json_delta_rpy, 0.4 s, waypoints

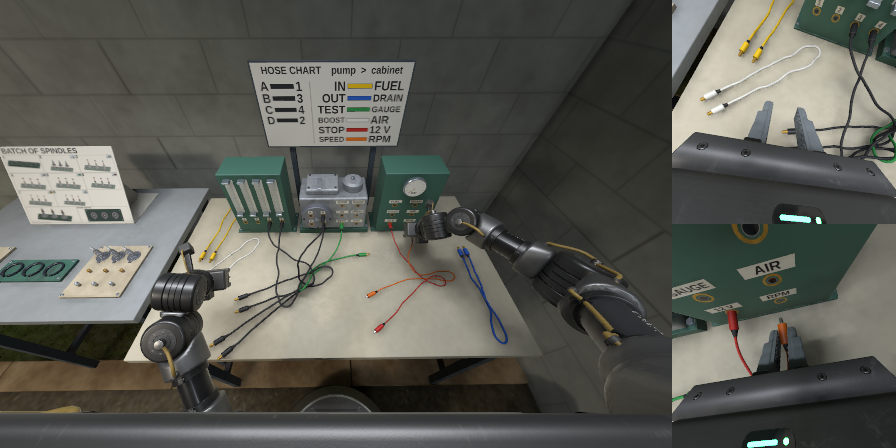R 677 -287 61, 58 1 -82, 2 -100 0, 11. L 452 342 139, 62 18 -77, 18 -98 -8, 31. Base. Head 0 48. Camera 129 0 717, 67 0 -74, 0 -100 0

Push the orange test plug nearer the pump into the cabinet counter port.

{"right": {"position": {"x": 25.6, "y": -4.3, "z": 0.5}, "rotation": {"roll": 0.0, "pitch": 0.5, "yaw": -0.1}, "grip": 0.00}, "left": {"position": {"x": 0.1, "y": 0.1, "z": -0.1}}}
